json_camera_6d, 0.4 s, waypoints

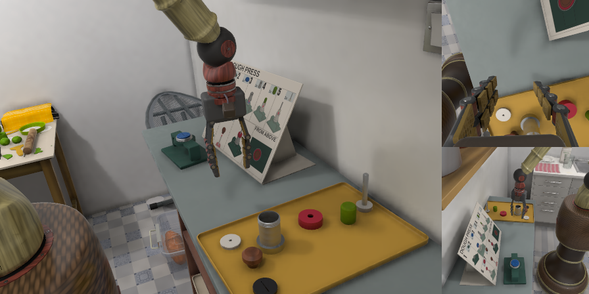R 23 38 938, 12 89 44, 97 -19 13, 64. Camera 574, -11 -89 -43
{"arm": {"position": [0.023, 0.038, 0.938], "rotation": [-0.195, -0.417, 0.888, 0.974, -0.189, 0.126], "gripper": 0.064}}

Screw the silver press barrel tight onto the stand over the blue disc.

{"arm": {"position": [0.092, 0.103, 0.807], "rotation": [-0.070, -0.428, 0.901, 0.991, -0.132, 0.015], "gripper": 0.064}}
